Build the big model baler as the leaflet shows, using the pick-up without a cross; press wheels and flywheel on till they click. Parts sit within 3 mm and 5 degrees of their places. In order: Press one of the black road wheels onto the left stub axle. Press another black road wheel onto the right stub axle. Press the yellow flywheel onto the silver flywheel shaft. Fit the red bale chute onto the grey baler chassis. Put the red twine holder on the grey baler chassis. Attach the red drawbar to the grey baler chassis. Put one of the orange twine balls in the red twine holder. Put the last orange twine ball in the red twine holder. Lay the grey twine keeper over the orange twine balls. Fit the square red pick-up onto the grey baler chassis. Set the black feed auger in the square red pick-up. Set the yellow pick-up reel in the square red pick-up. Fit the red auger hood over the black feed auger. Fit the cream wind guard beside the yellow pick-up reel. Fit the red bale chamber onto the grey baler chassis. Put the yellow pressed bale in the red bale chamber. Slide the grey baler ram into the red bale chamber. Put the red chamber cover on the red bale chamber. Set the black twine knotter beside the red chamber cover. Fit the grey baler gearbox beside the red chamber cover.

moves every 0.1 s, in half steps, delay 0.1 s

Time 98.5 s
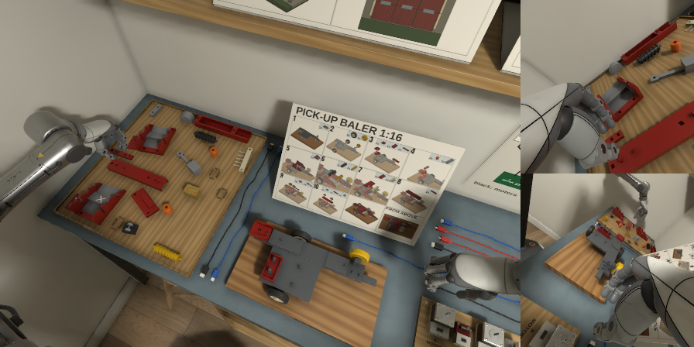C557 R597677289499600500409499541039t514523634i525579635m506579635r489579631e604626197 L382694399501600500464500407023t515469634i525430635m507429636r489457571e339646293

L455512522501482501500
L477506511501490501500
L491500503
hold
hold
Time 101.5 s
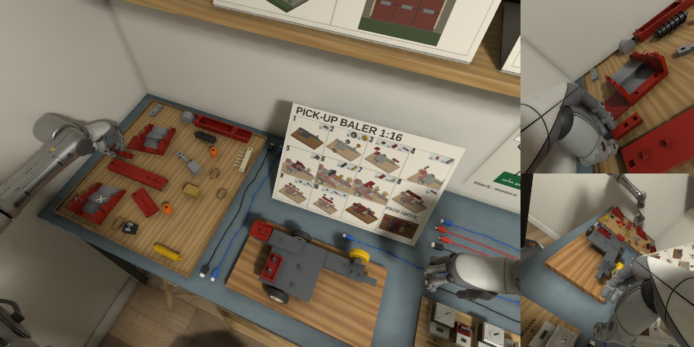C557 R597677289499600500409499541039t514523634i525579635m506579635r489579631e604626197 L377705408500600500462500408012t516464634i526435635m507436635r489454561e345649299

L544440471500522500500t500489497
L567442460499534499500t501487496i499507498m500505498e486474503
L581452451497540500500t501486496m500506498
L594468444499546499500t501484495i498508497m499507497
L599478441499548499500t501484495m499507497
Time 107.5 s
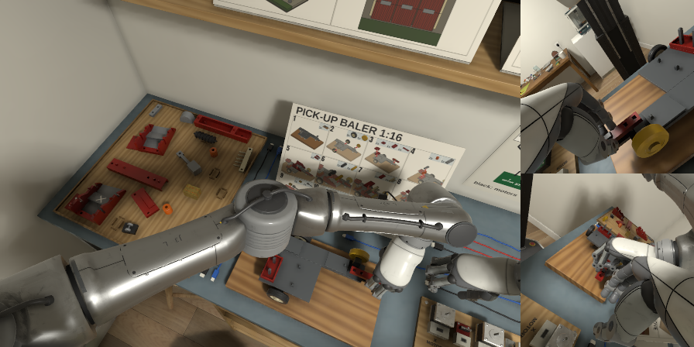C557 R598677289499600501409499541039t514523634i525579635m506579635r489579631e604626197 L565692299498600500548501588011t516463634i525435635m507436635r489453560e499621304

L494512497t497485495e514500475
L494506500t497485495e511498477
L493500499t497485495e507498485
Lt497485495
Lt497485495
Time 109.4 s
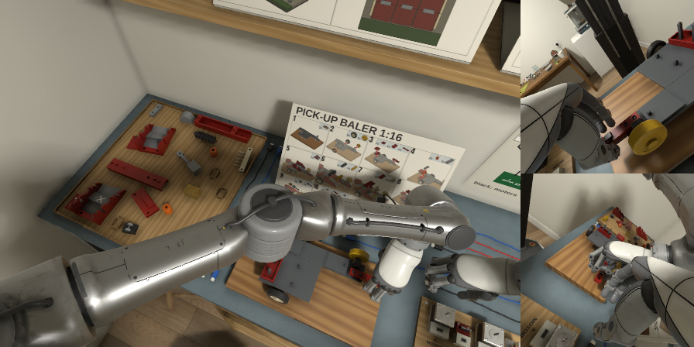C557 R598677289499600501409499541039t514523634i525579635m506579635r489579631e604626197 L565694299498600500548501588026t515471634i526428635m507428635r489455566e500621303

Lr500502504
Lr500501503
hold
L493490499r500500501
L490474501500498500500
L483456508500494500500t500503500i500497500m500497500
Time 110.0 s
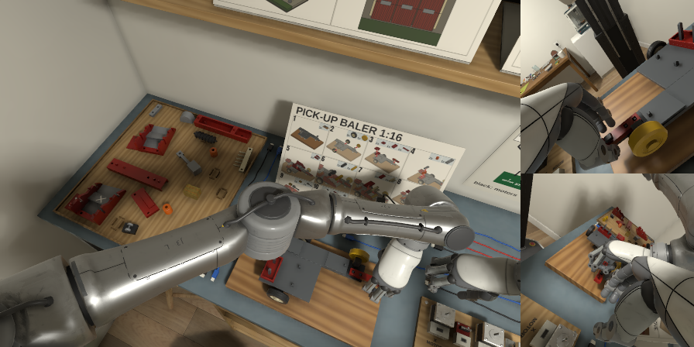C557 R598677289499600501409499541039t514523634i525579635m506579635r489579631e604626197 L565693299498600500548501588027t515471634i526428635m507428635r489456571e498620306

L472440520499488499500t499504500i500496500m500496500
L459432535499482499500e444468580
L446438550499474499500e429468587
L434454562500466500500
L424476572499460501500
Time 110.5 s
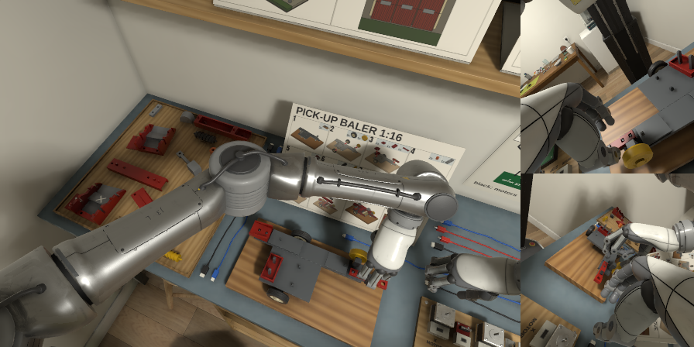C557 R598677289499600501409499541039t514523634i525579635m506579635r489579631e604626197 L556679308499600500534500594034t514475634i526424635m507424635r489456571e481613328

L419494577497458500500
L416504580499458499500e392506564
L416510580499458499500e391500554
L416512580500456500500
L416512580499456501500
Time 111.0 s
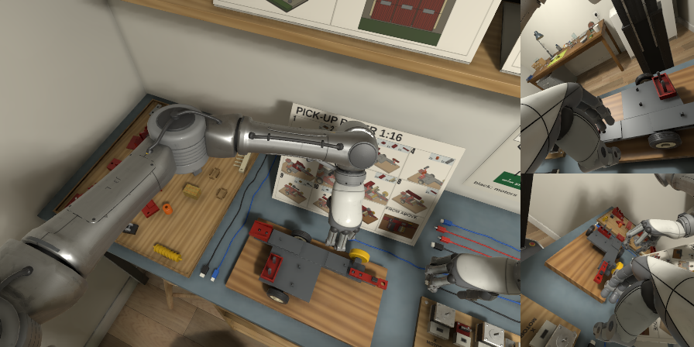C557 R598677289499600501409499541039t514523634i525579635m506579635r489579631e604626197 L536679328500600500497500600034t514475634i526424635m507424635r489456571e451614345

L416510580500456500500
L416512580500456500500e399500520
L416514580500456500500e408496515
L416512580500458500500e414496509
L417512579500458500500e414496504
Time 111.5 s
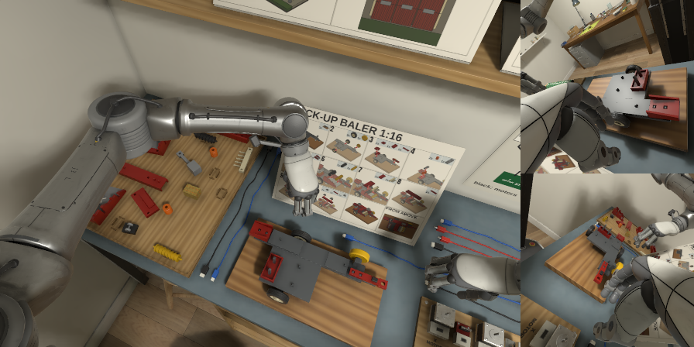C557 R598677289499600501409499541039t514523634i525579635m506579635r489579631e604626197 L515682349499600500458500591034t514475634i526424635m507424635r489456571e424613351

L417512579500456500500e418498499
L417512579501456499500e424498497
L417512579501458499500e428496492
L417512579501458499500e439498492
L419512577500456500500e446500491
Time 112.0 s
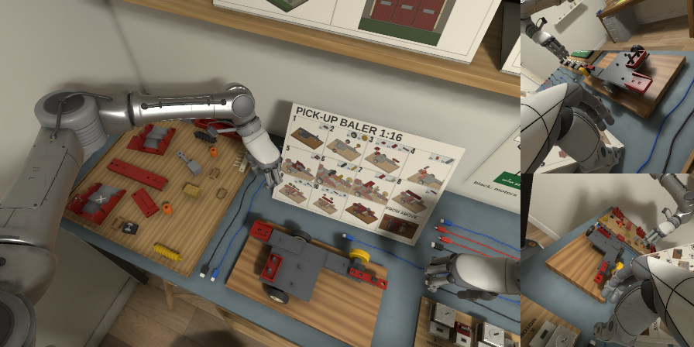C557 R597677289499600501409499541039t514523634i525579635m506579635r489579631e604626197 L494686370500600500427500568034t514475634i526424635m507424635r489456571e402611350

L420512579501456501500e449498488
L419512577501456501500e456498490
L417514579503458500500e463498491
L417514579503458500500
L419516577501458499500
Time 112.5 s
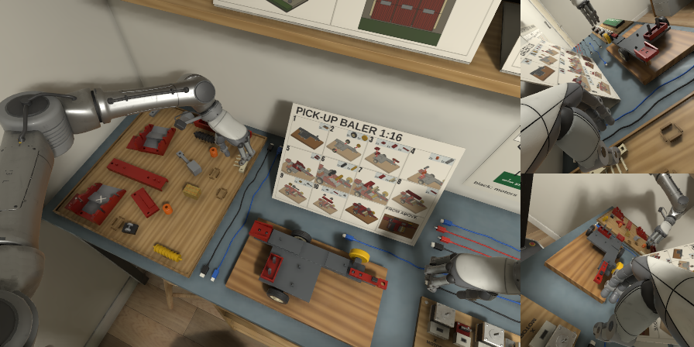C557 R597677289499600500409499541039t514523634i525579635m506579635r489579631e604626197 L473690391500600500406500535034t514475634i526424635m507424635r489456571e390610347

L424516572500458500500
L434518562501464501500
L450516546501474501500
L474508522503486500500
L493500504
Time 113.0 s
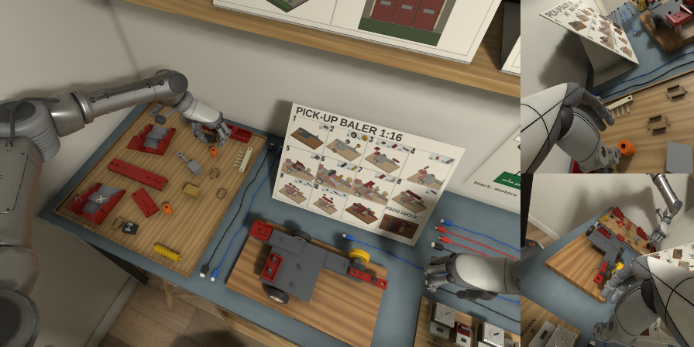C557 R597677289499600500409499541039t514523634i525579635m506579635r489579631e604626197 L457694408500600499400500505034t514475634i526424635m507424635r489456571e385613345

L500498497
Le513496504
hold
hold
hold
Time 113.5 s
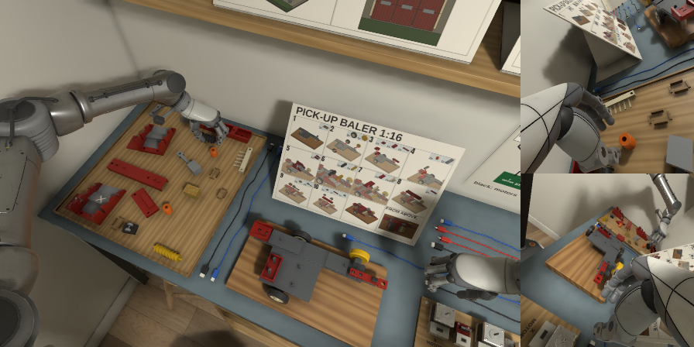C557 R597677289499600500409499541039t514523634i525579635m506579635r489579631e604625197 L457695408500600500400500504035t514475634i526424635m507424635r489456571e386611345

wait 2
L503496497
L507496496
L507496496
hold
L500498497
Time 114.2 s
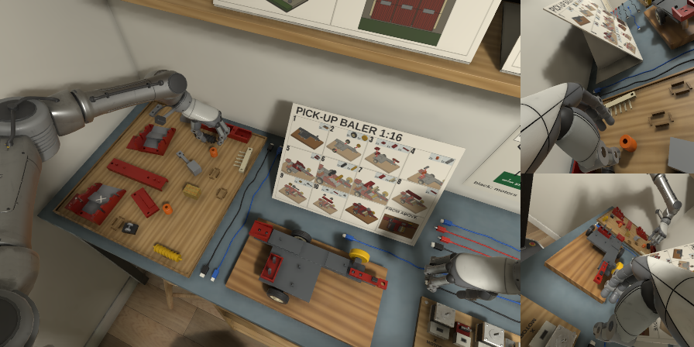C557 R597677289499600500409499541039t514523634i525579635m506579635r489579631e604625197 L458694408500600500400500504035t514475634i526424635m507424635r489456571e386611345

hold
hold
L499512493
L497530489
L496544487
L496546490t500499500m500501500
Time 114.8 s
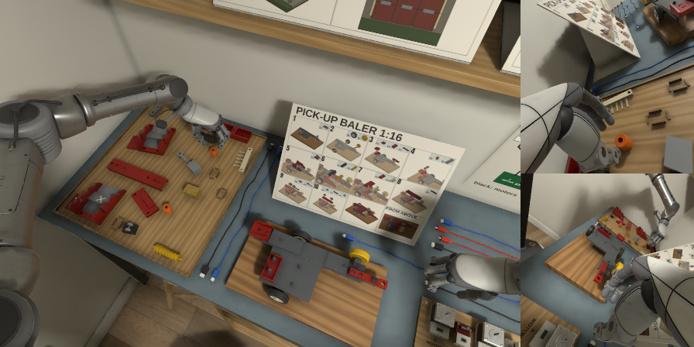C557 R597677289499600500409499541039t514523634i525579635m506579635r489579631e604625197 L457700407500600500400500504035t514475634i526424635m507424635r489456571e386614345

L497536491t501495500i500504500m500504500
L497520494t501492500i500507500m500508500
L499508496t502490500i500510500m500510500
Lt501496500i500505500m500505500
Lt500497500i500505500m500504500
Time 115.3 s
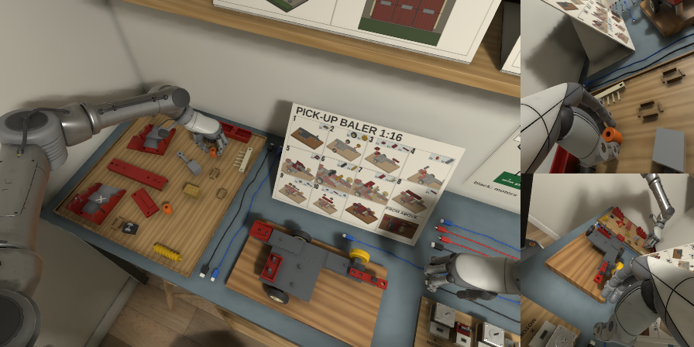C557 R597677289499600500409499541039t514523634i525579635m506579635r489579631e604625197 L457706406500600500400500504018t516467634i526432636m507433636r489456571e387618345

L500500497t500497499i500501499m500502499
Lt501491497i499503499m500504498r500500497
Lt501486495i499505498m500506497
Lt501487496r500500497
Lt501487496i499507498m500507497r500500497
Lt501488497r500500497
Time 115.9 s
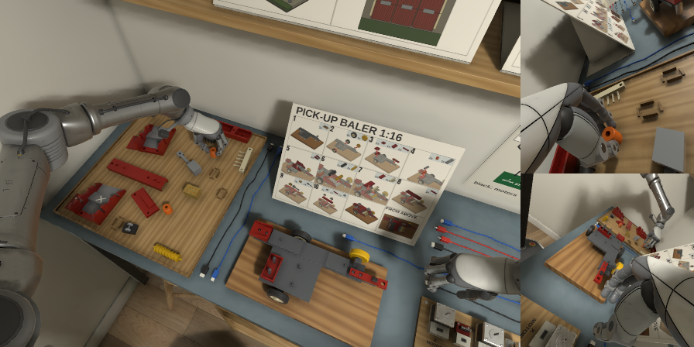C557 R597677289499600500409499541039t514523634i525579635m506579635r489579631e604625197 L457706406500600500400500504016t516465633i526433635m507433635r489456568e387618345

Lt501488496r500500497
Lt501487496r500499497
Lt501487496r500499497
Lt501487497r500499497
Lt501487497
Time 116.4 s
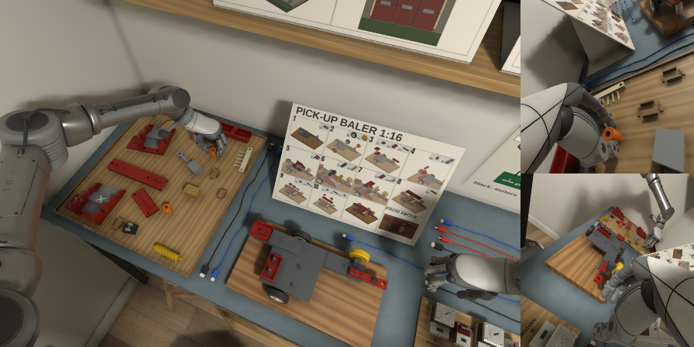C557 R597677289499600500409499541039t514523634i525579635m506579635r489579631e604625197 L457706406500600500400500504016t516465634i526433635m507434635r489455563e387618345

Lt501487496r500499498
L500500497t501487496
L501494493t501487496r500498499
L510480479500502500500t501487496
L522464456500504500500t501487496
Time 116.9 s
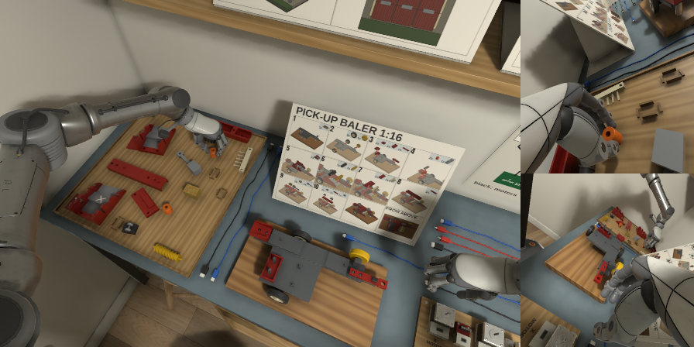C557 R597677289499600500409499541039t514523634i525579635m506579635r489579631e604626197 L458705405500600500400500505016t516465634i526433635m507434635r489453560e386617344

L536452431500508500500t501487496e480454500
R499498496500500500500 L545450411500510500500t501487496m499506498e477452497
L549452404500510500500t501487496e484462498
L550454403499510499500t501487496e490466499
L552456404499512499500t501488496
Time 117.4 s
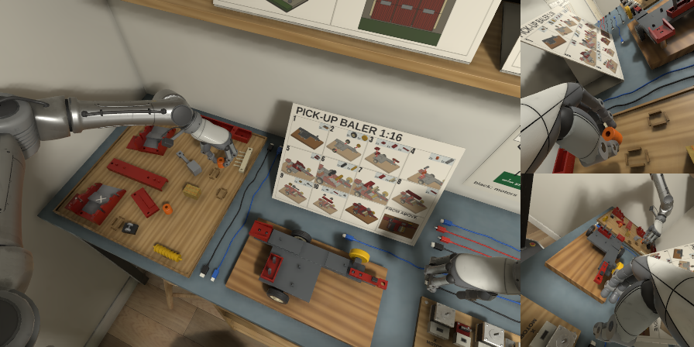C557 R597677289499600500409499541039t514523634i525579635m506579635r489579631e604626197 L468693383500600501401500513016t516465634i526433635m506434635r489453560e379605343

L550458403499512499500t501488496
L552462399499512499500t500488496
L552464399499510499500t500488496
L552468399500512500500t500488497
L553470400500512500500t500488497
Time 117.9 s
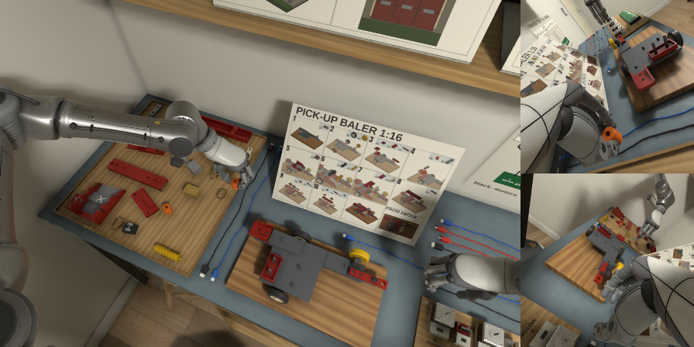C557 R597677289499600500409499541039t514523634i525579635m506579635r489579631e604626197 L482684358500600501403500523016t516465633i526433635m506434635r489453560e380600343

L553474397499512499500t500488497e527500513
L553476397499512499500t500487496
L553480397499512499500t500487496
L553482397499512499500t500487496
L552484396499510499500t500488496
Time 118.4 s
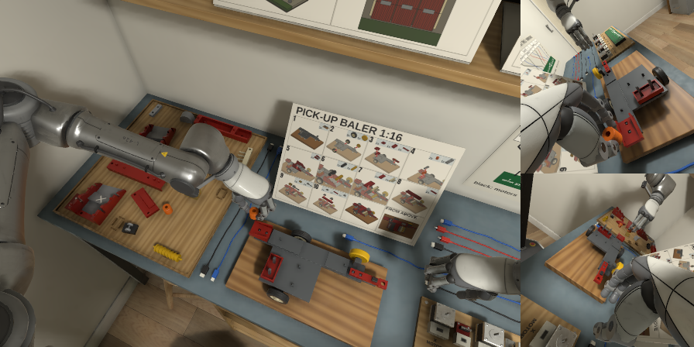C557 R597677289499600500409499541039t514523634i525579635m506579635r489579631e604626197 L495678332500600501406500533016t516465634i526433635m506434635r489453560e388602347

L550486400499510499500t500488496
L545492411499510499500t500488496
L536498428500508500500t500488497
L522508454500506500500t500488497
L510510476t500488497
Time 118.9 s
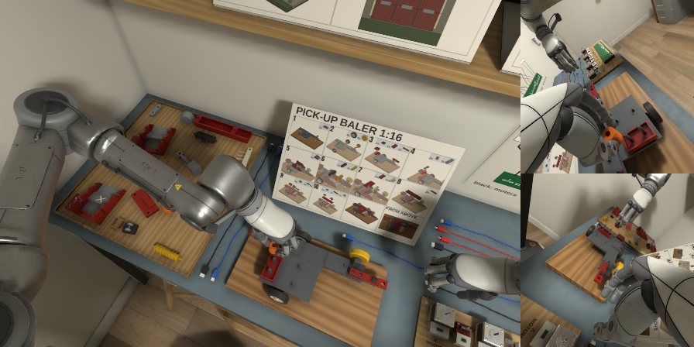C557 R598677289499600500409499541039t514523634i525579635m506579635r489579631e604626197 L506678312500600501408500540016t516465634i526433635m506434635r489453560e401611349

L501506490t500487496
Lt500487496
Lt500488496
Lt500488496
Lt499488496
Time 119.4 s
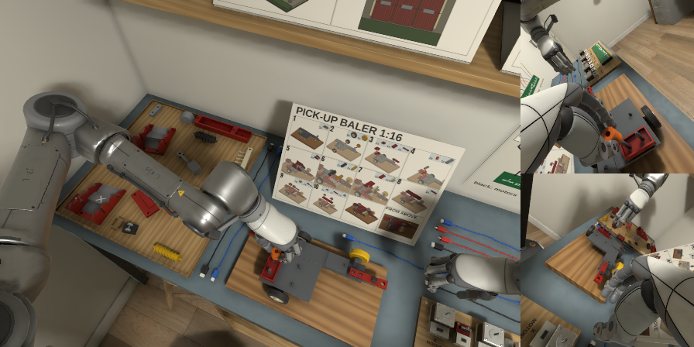C557 R597677289499600500409499541039t514523634i525579635m506579635r489579631e604626197 L506678311500600500409500540016t516465634i526433635m506434635r489453560e401612349

Lt499488497
L497500500t499488497
Lt499488497
Lt499487496
Lt499487496
Lt499487496
Lt499488496
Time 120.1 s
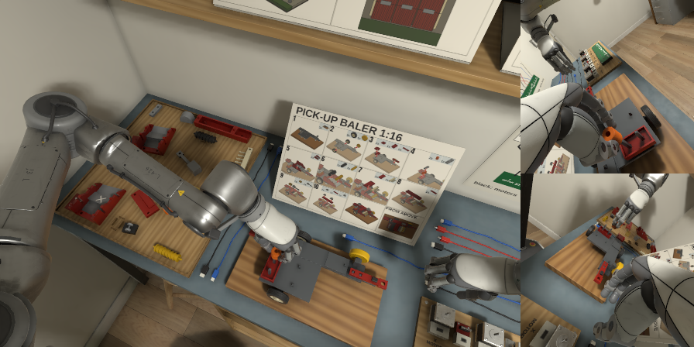C557 R597677289499600500409499541039t514523634i525579635m506579635r489579631e604626197 L506679311500600500408500540016t516465634i526433635m506434635r489453560e401612349

L497500497t499488496
Lt499488496
L493504496t499488496
L493506496499500499500t499488497
L494514494t499488497
L497522497t499488497e504514499
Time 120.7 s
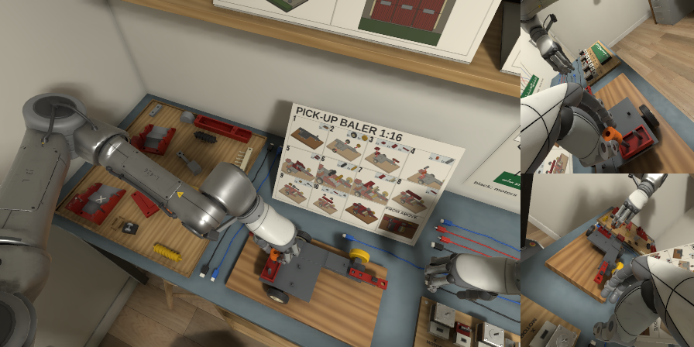C557 R597677289499600500409499541039t514523634i525579635m506579635r489579631e604626197 L505680311501600500408501540016t516465634i526433635m506434635r489453560e400614349

L499530499t499487496e507518499
L499532499t499487496e504518499
L497530497t499488496
L497526497501500499500t499488496
L497522497t498488496
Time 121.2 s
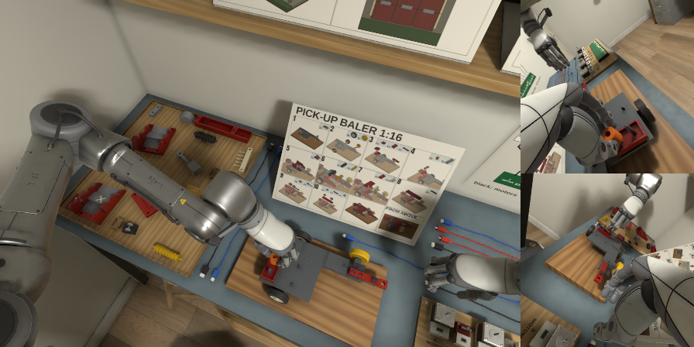C557 R597677289499600500409499541039t514523634i525579635m506579635r489579631e604626197 L505688310501600499409501540016t516465634i526433635m506434635r489453560e401619348

L499516499t498488496
Lt498488496
L499502499t498488497
Lt498488497
Lt498488497
Lt498489497m500505498
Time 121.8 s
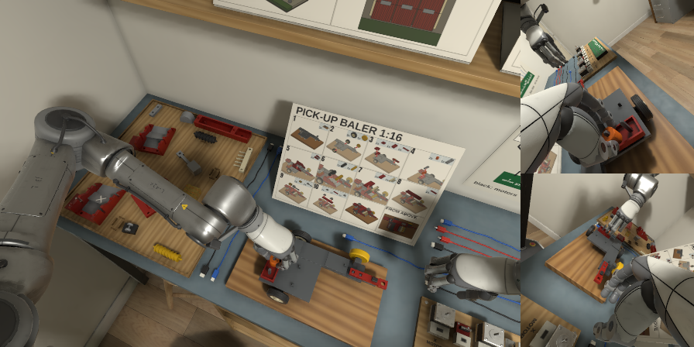C557 R597677289499600500409499541039t514523634i525579635m506579635r489579631e604626197 L505690310501600500408501540017t516466634i526433635m506433635r489453560e401620348

Lt499495498i499503499m500502499
L499498499t500501500i500499500m500499500
hold
Li500499500m500499500
Lt500501500i500499500m500499500
Lt500502500i500498500m500498500
Lt499506500i500495500m500494500r500501502
Lt499505500i500495500r500502505
Lr500501506
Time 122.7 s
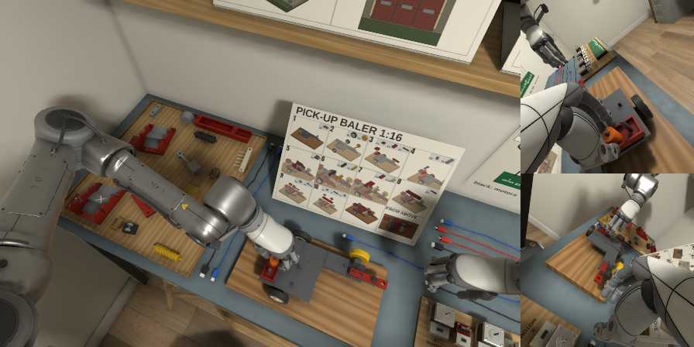C557 R597677289499600500409499541039t514523634i525579635m506579635r489579631e604626197 L505690310501600500408501540029t515472634i526427635m506427635r489454563e401620348

Lr500501506
Lr500501505
Lr500502504
Lr500501503
hold
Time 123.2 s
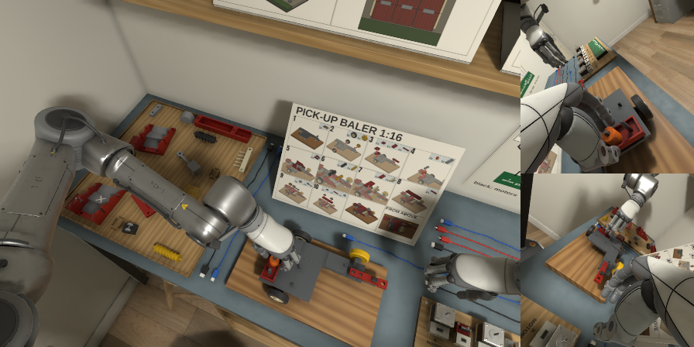C557 R597677289499600500409499541039t514523634i525579635m506579635r489579631e604626197 L505690310501600500408501540031t515473634i526426635m506426635r489456571e401620348

hold
L499488499
L497476500
L486460506500502500500
L473452513t500502500i500498500m501498500
L450454524500502500500
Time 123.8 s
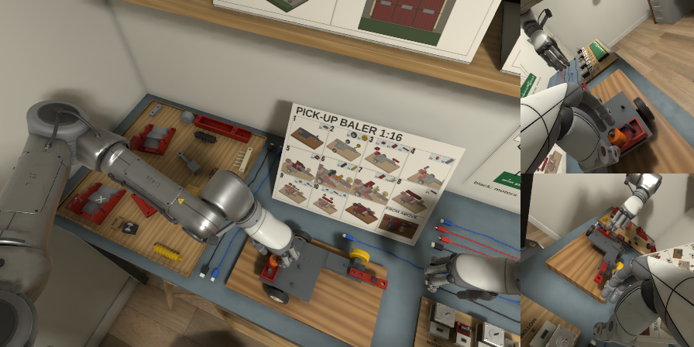C557 R598677289499600500409499541039t514523634i525579635m506579635r489579631e604626197 L503683312501600500409501541031t515473634i526425635m506426635r489456571e398614348

L430466538500504500500
L413484546500506500500m500499500
L405500552499506501500
L399510554499506501500
L398514556500506503500
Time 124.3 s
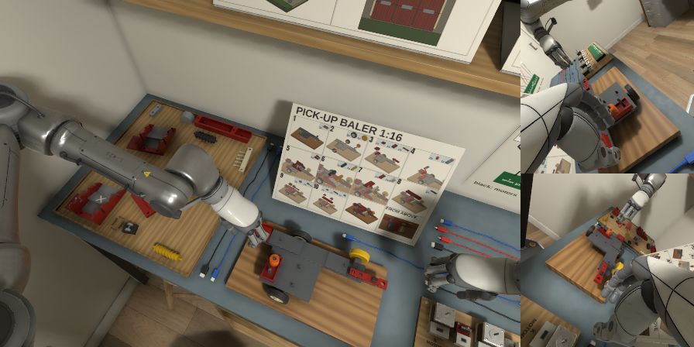C557 R597677289499600500409499541039t514523634i525579635m506579635r489579631e604626197 L482680324502600500411502545035t514475634i526424635m507424635r489456571e378598342

L399514554
L399514554500504503500
L398514556500506503500
L398514556500506503500
L399516554499506501500
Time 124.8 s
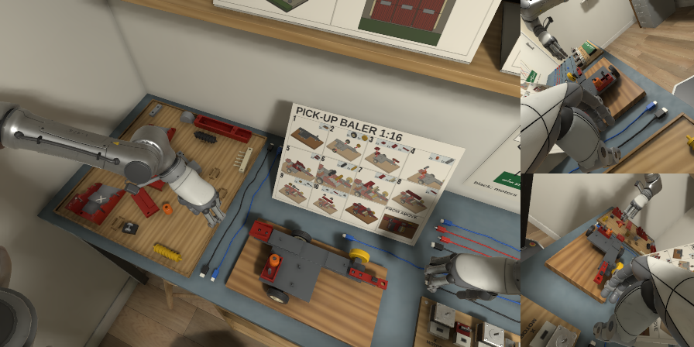C557 R597677289499600500409499541039t514523634i525579635m506579635r489579631e604626197 L456684339501600500413501549035t514475634i526424635m507424635r489456571e362589333

L401520553499506501500e478486480
L403524553500506503500
L408526552500506503500
L423532542
L443534531500504503500
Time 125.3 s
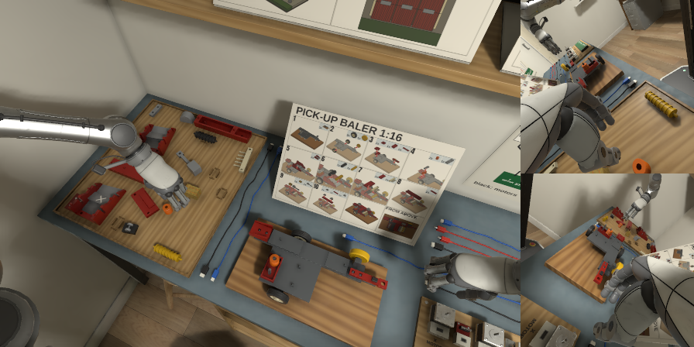C557 R597677289499600500409499541039t514523634i525579635m506579635r489579631e604626197 L432690352501600500415501553035t514475634i526424635m507424635r489456571e357587328

R500498497 L469524514
L487508504
hold
hold
hold
